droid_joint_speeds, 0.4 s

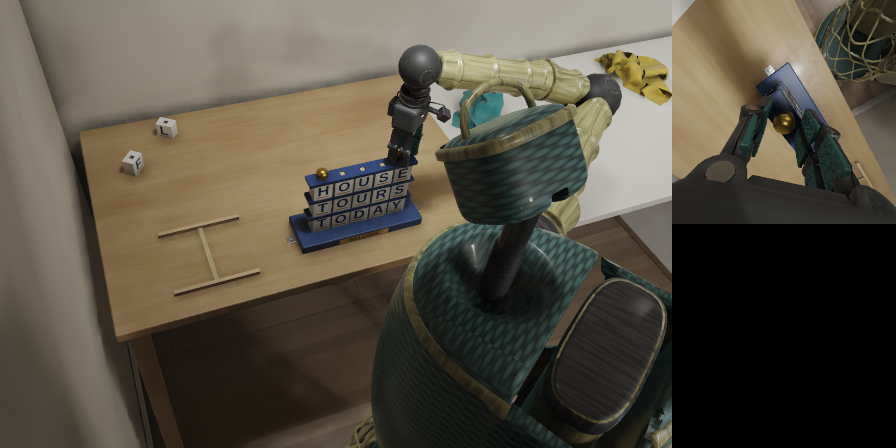R joints 120 86 86 139 -69 -105 -132, 425 -381 218, 0 0 -100, -12 99 0, 40. Torso joints 584. Base. Camera -58 623 1178, 36 -56 -75, -80 -60 6

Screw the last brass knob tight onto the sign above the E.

[0.03, 0.01, -0.03, 0.00, 0.00, 0.00, -0.58, 0.88, 0.000, 0.000, 0.000, 0.000]
